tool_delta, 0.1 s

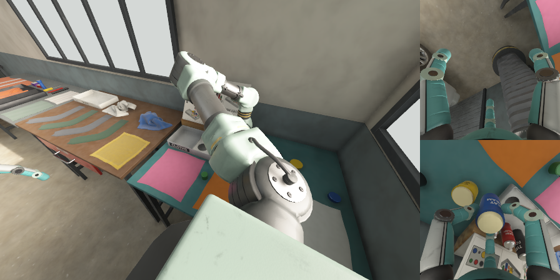R 157 499 552, 0 100 1, -96 0 28, 43, tips 0 -30 146, 26 15 146, -25 14 146. L -478 317 136, 0 100 0, 50 0 87, 142, tips 0 82 147, 71 -41 147, -71 -41 147. Base. Head -60 42. Camera 664, 0 67 74, 100 0 0

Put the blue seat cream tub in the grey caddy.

R507556509500501493486t500514495i481489492m517490493 L500500500500500500500 B500500500
